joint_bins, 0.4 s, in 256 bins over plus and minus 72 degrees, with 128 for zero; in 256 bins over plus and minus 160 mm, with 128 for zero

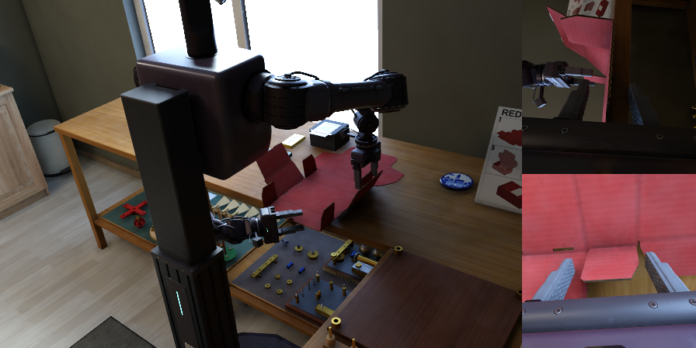R joints 79 23 -107 67 -67 -1 46, 562 -149 833, -3 0 -100, 100 -2 -3, 88. L joints 6 22 -98 69 62 23 -52, 316 -48 781, 73 -69 0, 0 0 -100, 48. Torso joints 798. Base. Camera -709 -894 1723, 63 60 -49, 64 -76 -12

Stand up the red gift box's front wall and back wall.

128 128 128 128 128 128 128 204 128 128 128 128 128 128 128 18 128 128 128 128
